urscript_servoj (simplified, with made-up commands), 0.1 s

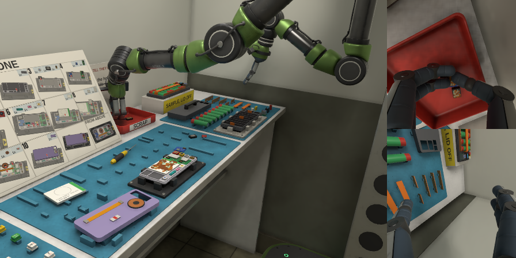R joints 0 -8 130 0 -112 0, 502 -220 177, 76 0 -64, 64 0 76, 126, tips 0 -75 146, 12 74 147, -12 74 147. L joints 8 36 45 37 -49 124, 740 249 18, 8 -6 -99, 85 -52 10, 0, tips 0 9 130, 12 -3 129, -12 -8 131. Torso joints 685. Base. Camera -71 1110 425, 47 -81 -35, -86 -52 6
right: servoj([-0.0041, -0.1449, 2.2711, -0.0021, -1.9515, 0.0060])
right: rq_move(0)
right: set_thumb([0.000, -0.075, 0.146])
right: set_index([0.012, 0.074, 0.147])
right: set_middle([-0.012, 0.074, 0.147])
left: servoj([0.1334, 0.6320, 0.7839, 0.6503, -0.8558, 2.1638])
left: rq_move(255)
left: set_thumb([0.000, 0.009, 0.130])
left: set_index([0.012, -0.003, 0.129])
left: set_middle([-0.012, -0.008, 0.131])
set_torso([0.685])
set_base([0.000, 0.000, 0.0000])

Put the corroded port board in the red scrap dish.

right: set_thumb([0.000, -0.076, 0.146])
left: servoj([0.1314, 0.6521, 0.7079, 0.6806, -0.8093, 2.1180])
left: set_thumb([0.000, 0.006, 0.129])
left: set_index([0.012, -0.004, 0.130])
left: set_middle([-0.012, -0.004, 0.129])
set_base([0.000, 0.000, 0.0002])
